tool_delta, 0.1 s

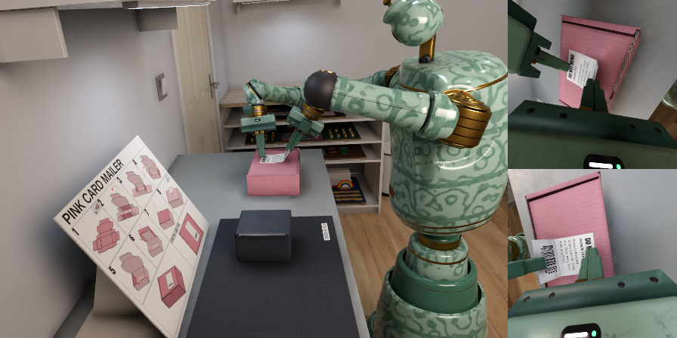R -6 457 1263, 5 91 -42, -99 8 7, 0. L 86 437 1249, -52 85 7, 84 53 -11, 0. Base. Camera 546, -3 37 93, 100 7 0

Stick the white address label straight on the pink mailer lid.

R498501506500500500500 L501494497500500500516
